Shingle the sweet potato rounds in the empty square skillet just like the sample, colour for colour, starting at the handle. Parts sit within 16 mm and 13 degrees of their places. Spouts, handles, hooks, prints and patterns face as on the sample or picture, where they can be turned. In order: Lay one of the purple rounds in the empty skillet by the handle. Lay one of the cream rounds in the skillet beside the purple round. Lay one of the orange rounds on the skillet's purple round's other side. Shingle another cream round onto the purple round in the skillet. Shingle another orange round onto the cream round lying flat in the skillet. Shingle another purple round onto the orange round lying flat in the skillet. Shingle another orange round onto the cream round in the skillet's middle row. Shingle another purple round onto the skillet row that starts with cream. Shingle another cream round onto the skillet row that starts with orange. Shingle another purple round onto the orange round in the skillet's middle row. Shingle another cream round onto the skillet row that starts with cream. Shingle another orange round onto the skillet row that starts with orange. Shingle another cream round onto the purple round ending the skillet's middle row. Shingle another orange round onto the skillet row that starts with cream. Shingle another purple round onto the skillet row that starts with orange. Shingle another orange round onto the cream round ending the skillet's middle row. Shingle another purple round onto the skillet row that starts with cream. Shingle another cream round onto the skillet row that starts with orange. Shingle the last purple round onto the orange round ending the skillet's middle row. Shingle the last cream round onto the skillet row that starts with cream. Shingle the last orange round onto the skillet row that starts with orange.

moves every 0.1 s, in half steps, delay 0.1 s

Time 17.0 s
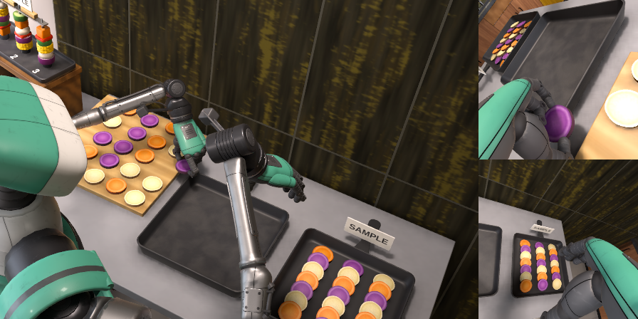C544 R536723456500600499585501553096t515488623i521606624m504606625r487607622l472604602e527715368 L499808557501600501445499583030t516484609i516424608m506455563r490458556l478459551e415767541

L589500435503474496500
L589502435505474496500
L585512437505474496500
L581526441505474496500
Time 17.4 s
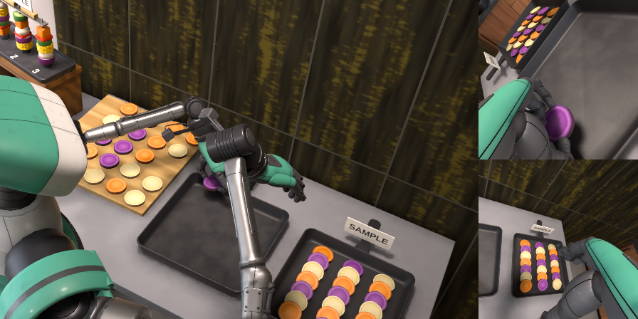C544 R536723456500600499585501553096t515488623i521606624m504606625r487607622l472604602e527715368 L516808545502600503431499573030t516484609i516424608m506455563r490458556l478459551e424770535

L562544454505474496500
L542554471505476496500
L520550486503480496500
L506538495503484496500
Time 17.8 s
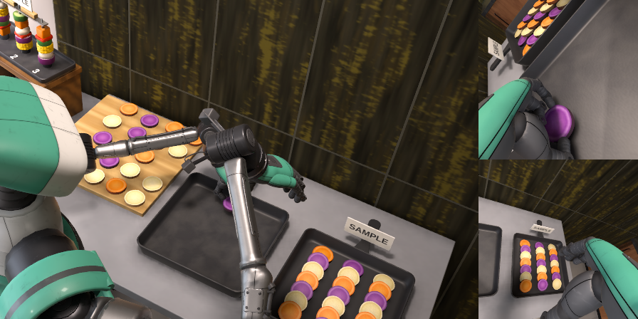C544 R536723456500600499585501553096t515488623i521606624m504606625r487607622l472604602e527715368 L531818534503600507418498557030t516484609i516424608m506455563r490458556l478459551e431773528

L500522500
L497512499
hold
hold
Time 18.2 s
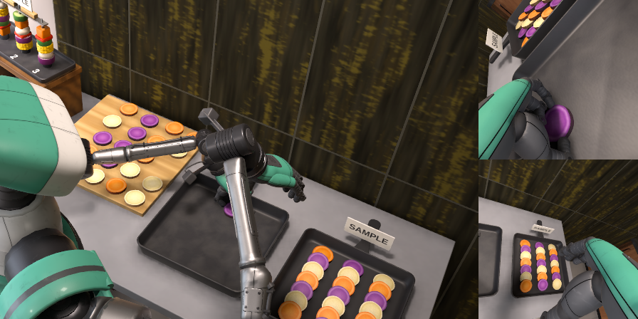C544 R536723456500600499585501553096t515488623i521606624m504606625r487607622l472604602e527715368 L531822534504600508415499553030t516484608i516424607m506455563r490458556l478459551e430776527

L498502501t501495499i501506498r500499500
L498500501t500498500i500502500
L498498501t500500501i500499500r500501500
L500496500t500501502i500499500r500501500
L500494500t500501502i500499501
L500490500t499502504i499498502
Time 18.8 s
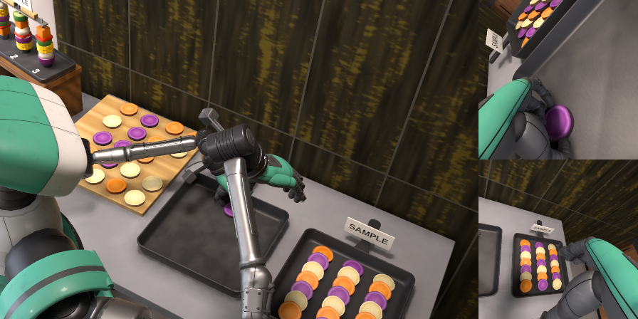C544 R536723456500600499585501553096t515488623i521606624m504606625r487607622l472604602e527715368 L531821534504600508415499553033t516486609i516422608m506455563r490458556l478459551e430776527

L500488500t499504508i499494510m500500502r500500501l500501501
L500486500t499506510i500496510m500501506r500502503l501502503
L497476499500498500500t500503504i500496507r500501506l501502505
L492466502498496501500t500502500m500500506
